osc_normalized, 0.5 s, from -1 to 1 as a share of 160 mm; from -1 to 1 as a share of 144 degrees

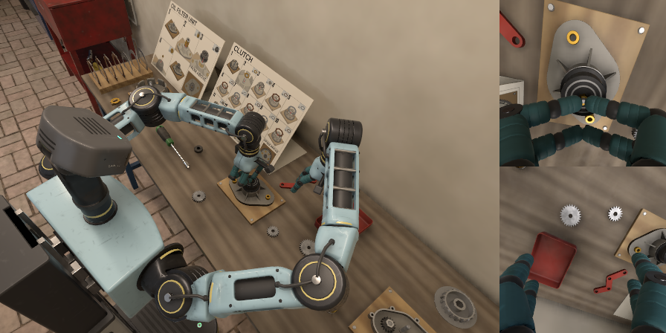R 483 -302 181, 0 0 -100, -22 97 0, 112, tips 19 -66 131, 19 66 131, -19 66 131, -19 -66 131. L 459 -71 65, 0 0 -100, -100 -1 0, 2, tips 19 9 108, 19 -8 108, -19 -6 108, -19 6 108. Base. Camera -21 -451 850, 51 40 -76, 66 -75 5

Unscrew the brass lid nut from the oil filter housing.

[0.000, 0.000, 0.000, 0.000, 0.000, 0.000, -1.00, 0.000, 0.000, 0.000, 0.000, 0.000, 0.000, 0.000, 0.000, 0.000, 0.000, 0.000, 0.000, -0.084, -0.076, 0.000, 0.000, 0.001, 0.409, 1.00, 0.000, -0.013, -0.006, 0.000, 0.022, -0.015, 0.000, 0.014, -0.009, 0.000, -0.014, -0.009, 0.000, 0.000, 0.000]
